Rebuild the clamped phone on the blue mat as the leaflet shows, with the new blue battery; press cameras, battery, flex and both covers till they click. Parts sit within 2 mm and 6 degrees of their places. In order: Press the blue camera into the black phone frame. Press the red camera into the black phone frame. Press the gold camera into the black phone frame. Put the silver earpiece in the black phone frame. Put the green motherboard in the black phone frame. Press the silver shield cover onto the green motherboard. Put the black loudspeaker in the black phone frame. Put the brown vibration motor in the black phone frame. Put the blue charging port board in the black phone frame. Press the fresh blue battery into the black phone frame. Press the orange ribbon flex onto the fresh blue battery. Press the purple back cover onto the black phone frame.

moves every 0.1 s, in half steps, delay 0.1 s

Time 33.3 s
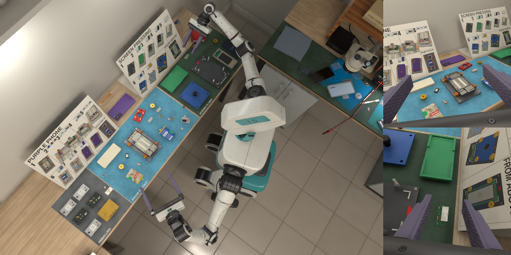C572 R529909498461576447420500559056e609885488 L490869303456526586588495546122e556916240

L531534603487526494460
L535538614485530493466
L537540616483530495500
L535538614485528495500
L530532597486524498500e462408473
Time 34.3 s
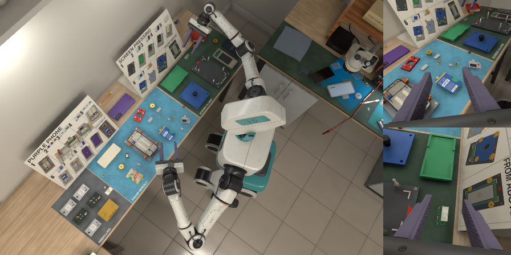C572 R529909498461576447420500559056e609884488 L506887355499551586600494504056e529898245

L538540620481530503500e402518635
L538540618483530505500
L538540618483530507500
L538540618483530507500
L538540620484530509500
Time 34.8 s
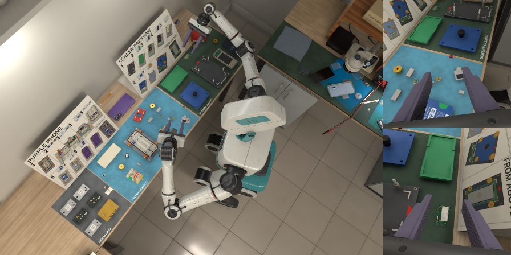C572 R529909498461576447420500559056e609884488 L516898388521566572597496476056e508899283

L537540614486530510500
L533536603488528510500
L526530586490522508500
L518520560495514505500
L510512536499508504500
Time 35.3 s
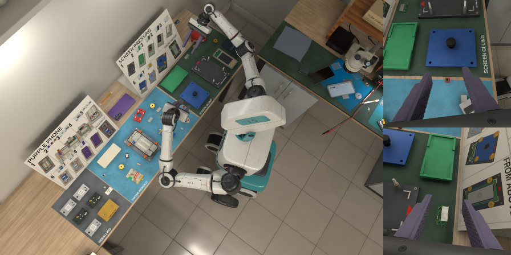C572 R529910499461576447420500559056e609884488 L526908415532577556588499452056e506893313

L503506517
hold
hold
L498520498500506500467
L500542498500514500500
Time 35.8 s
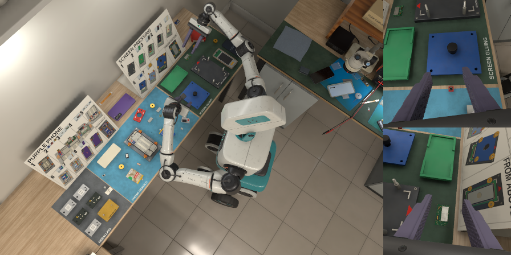C572 R529909498461576447420500559056e609884488 L527910418532577555586501449056e506894315

L502552500500516500500
L502550500500514500500
L500540498
L500528498500502500500
L500522500
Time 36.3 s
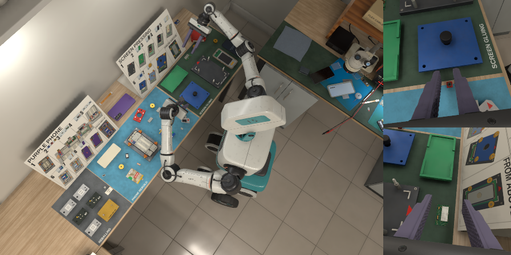C572 R529909498461576447420500559056e609884488 L527922418538577551580500440023e508899314

L500518500
L500516500
L500512500
L500508500
hold
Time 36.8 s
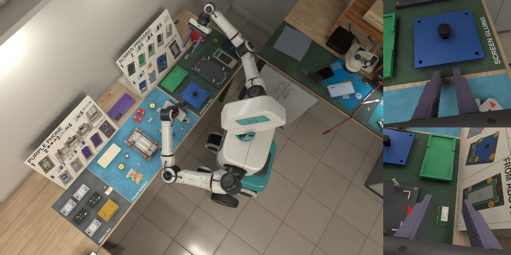C572 R529909498461576447420500559056e609884488 L527927418538577551580500440023e509901314

hold
L500498500500500500477
hold
hold
hold
hold
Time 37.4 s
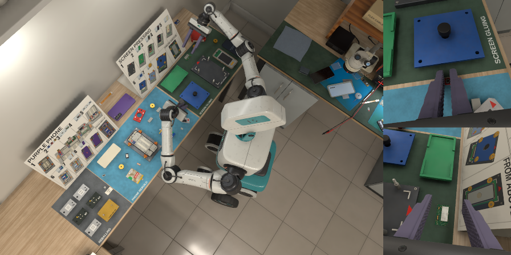C572 R529909498461576447420500559056e609884488 L527927418538577551580500440011e509901314

hold
L500480500
L498460498500498500500e495486505
L487448492500492500500e492482499
L471450481500484500500
L446460462500468500500
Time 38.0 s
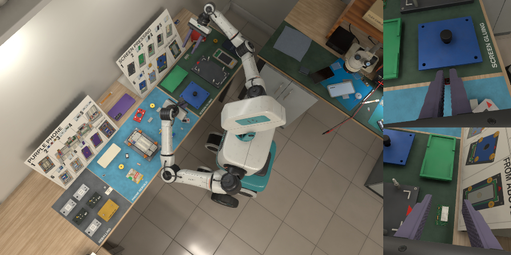C572 R529909499461576447420500559056e609884488 L525918417536577553583500444011e507897312

L424474446500454500500
L406486433500444498500
L393496425500436498500
L390500422500432500500
L390500420498432500500
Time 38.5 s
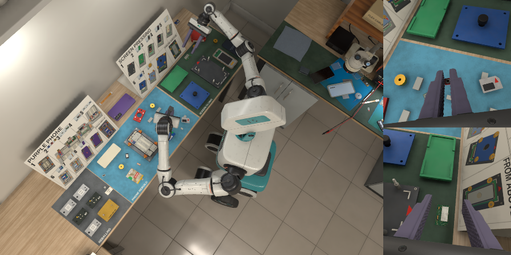C572 R529909498461575447420500559056e609884488 L501913399506577564600500491011e506897288

L388502420498432500500
L388502418498432500500e511500449
L388500418500432500500
L390500418500434502500
L401504426498440502500
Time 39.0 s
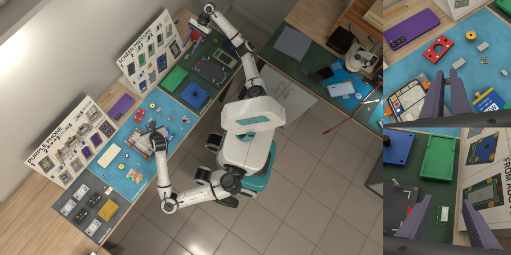C572 R529909498461575447420500560056e609885488 L470913377467577555585499553011e509896275

L416510437498448500500
L439516453500462500500
L463518469500476502500
L482518487500488502500
L494514497
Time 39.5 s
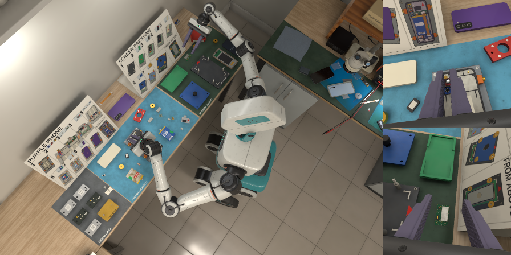C572 R529909498461576447420500559056e609885488 L453916363449577538560500580011e509896273

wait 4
L502500500
hold
L502500500
hold
hold
L500506502
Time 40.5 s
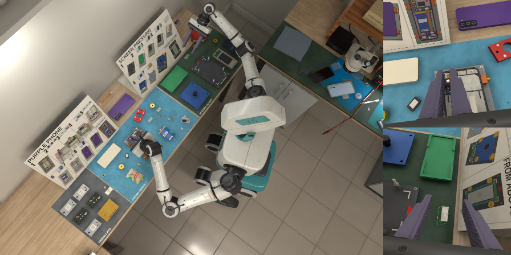C572 R529909498461576447420500559056e609885488 L453918363449577538559500581011e510896273

L502512502
L502514502
L500510500
L500512500498500500500
L502516498496500497500
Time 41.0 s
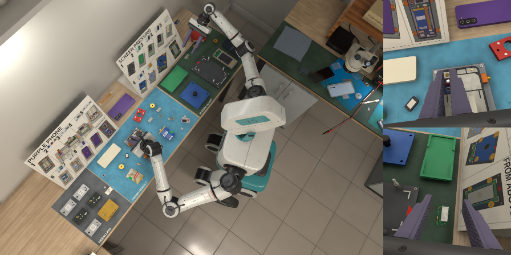C572 R529909498461576447420500559056e609885488 L453920364449577538559500580011e510898273

L502524498497500495500
L505534497495500493500
L505536497
L505532497
L502518498499500496500
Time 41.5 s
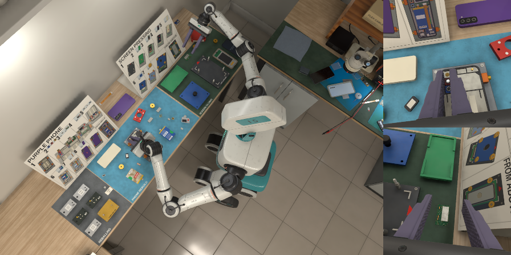C572 R530909498461575447420500559056e609885488 L453921364448577537559501581011e510898273

L500504500500500498510
L500500500500500498506
hold
hold
hold
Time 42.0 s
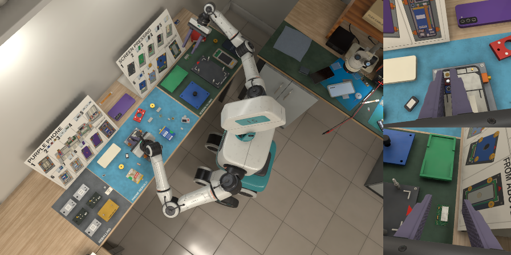C572 R529909498461576447420500559056e609885488 L453921364449577538559500581020e510898273

hold
hold
hold
L500488500
L502476502500502500506
L513472508500508500500
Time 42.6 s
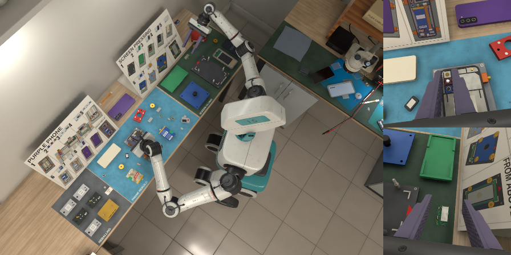C572 R529909498461576447420500559056e609885488 L453919364449577538559500580017e509897273

L528474517500518500500
L547478532500532500500
L569486546500546500500
L588492556500558500500
L599498562500566500500
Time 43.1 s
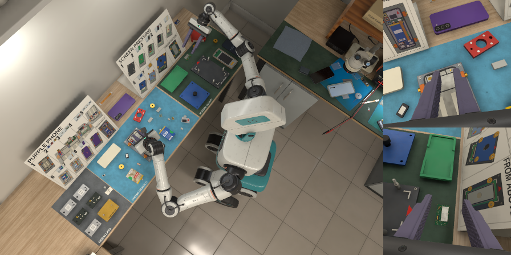C572 R529909498461576447420500559056e609885488 L466913372462577551580500560023e509895273

L603502564500568498500
L605502565500570498500
L605500565500570500500
L601500562500568500500
L592506556500562500500
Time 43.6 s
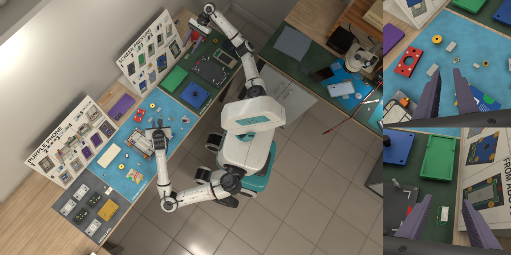C572 R529909498461576447420500559056e609885488 L494913390501577563600500498023e506896284

L579516546498552500500
L557524532500538498500
L535530520500524498500
L517528509500510500500
L506522503
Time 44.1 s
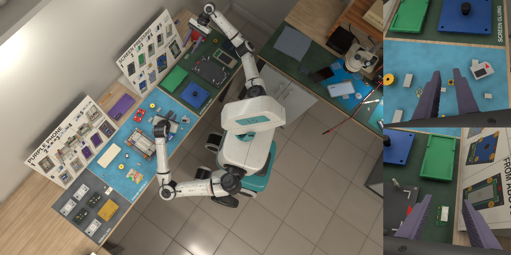C572 R529909498461576447420500559056e609885488 L510919400525578558592500461023e506899294

L500512500500500500500
hold
hold
L502508502500512500500
L504518503500522500500
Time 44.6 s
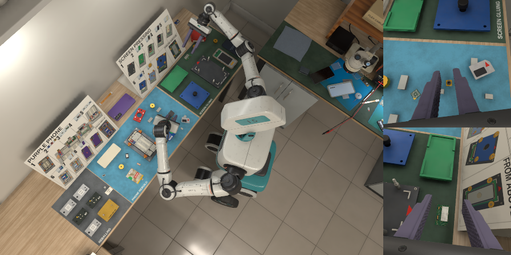C572 R529909498461576447420500559056e609885488 L511921400525578558592500460023e506900294

L502522502500516500500
L500520500
L500516500
L500514498
hold
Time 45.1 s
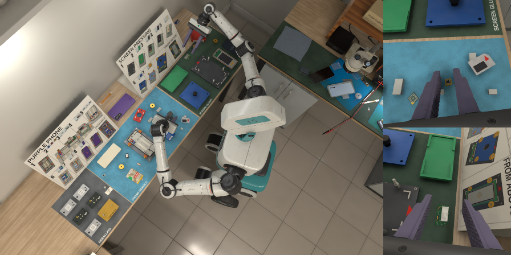C572 R529909498461576447420500559056e609885488 L511926400531578555587500451023e507902295

hold
hold
L500500500500500500477
hold
hold
hold
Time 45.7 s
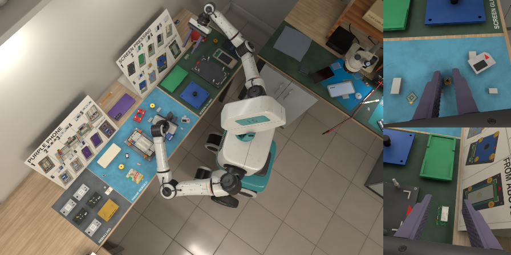C572 R529909498461576447420500559056e609885488 L511927400531578555587500451011e507902295

hold
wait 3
L500480500
L498458500500498500500
L489448496500492500500
L476450488500484500500
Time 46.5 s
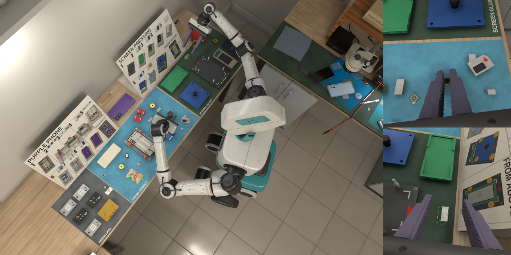C572 R529909498461576447420500559056e609885488 L511921400530578555588500453011e506898295

L455460476500472500500
L439472467500458500500
L422486460500448500500
L413496453500442500500e510500445
L409500450500438500500e513504449
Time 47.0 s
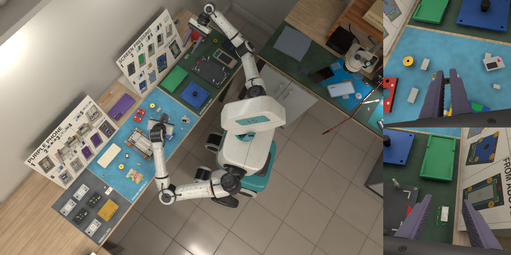C572 R529909498461575447420500559056e609885488 L495913391508578562599500488011e506895283

L409502450500438500500
L409502450500438500500
L407500450500438502500
L409498450500438502500
L412500448500440500500
